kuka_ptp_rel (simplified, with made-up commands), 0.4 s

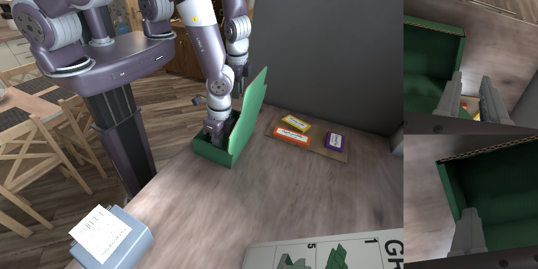R joints -21 59 3 97 0 21 22, 459 -39 69, 0 0 -100, 1 100 0, 0. L joints -5 34 16 113 -26 14 33, 425 184 144, 8 10 -99, -7 99 10, 28. Torso joints 953. Base. Camera 653 -429 497, -41 63 -66, 85 53 -2

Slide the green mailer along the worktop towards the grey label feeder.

R: PTP_REL {A1 6.66, A2 -2.00, A3 1.72, A4 2.93, A5 0.09, A6 -2.63, A7 -6.75}
R: GRIP(0.3)
L: PTP_REL {A1 3.52, A2 -9.00, A3 4.24, A4 6.89, A5 -5.50, A6 -4.56, A7 4.53}
L: GRIP(50.0)
